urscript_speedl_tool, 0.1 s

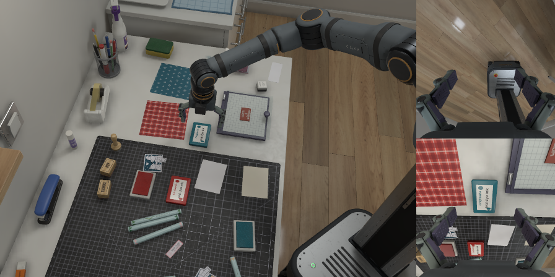R 21 1116 831, 0 100 0, 99 0 -15, 106. L 369 1144 69, 0 100 0, -59 0 81, 106. Camera 1192, 3 82 57, 100 -4 0

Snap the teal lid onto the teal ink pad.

speedl(in_tool([-0.001, -0.001, 0.009, 0.00, 0.00, 0.00]), a=5) # right
rq_move(0) # right
speedl(in_tool([0.000, 0.000, 0.000, 0.00, 0.00, 0.00]), a=5) # left
rq_move(0) # left
